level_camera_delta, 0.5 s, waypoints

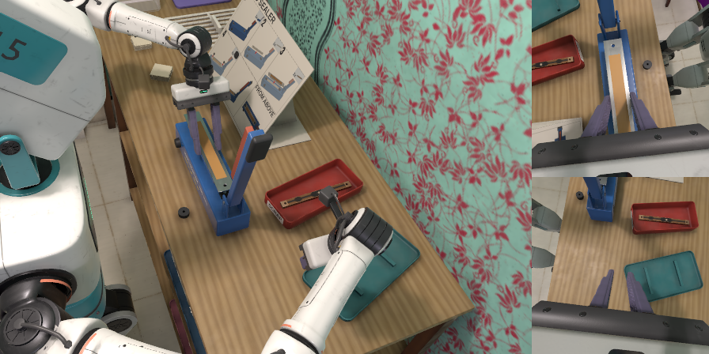R 184 864 517, -13 93 35, 93 0 36, 29. L -54 915 853, 15 93 -35, -92 0 -39, 41. Base. Camera 1028, 8 76 64, 100 -10 0

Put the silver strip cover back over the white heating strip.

L500512500500500500460 B500500500
